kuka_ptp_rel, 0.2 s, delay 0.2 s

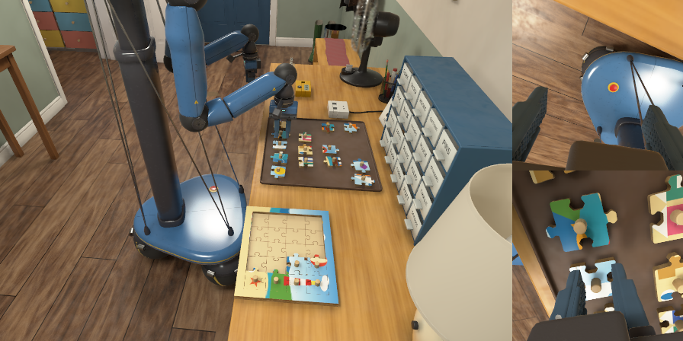R joints -14 -9 122 -1 -113 -61, 361 -148 50, 0 -1 -100, 97 -26 1, 28. L joints 10 -21 132 0 -111 -9, 290 250 53, 0 0 -100, 0 -100 0, 94. Torso joints 625. Base. Camera 131 -1174 750, 10 76 -64, 99 -13 0

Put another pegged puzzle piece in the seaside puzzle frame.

R: PTP_REL {A1 -1.36, A2 0.67, A3 -1.05, A4 0.19, A5 0.25, A6 1.26}
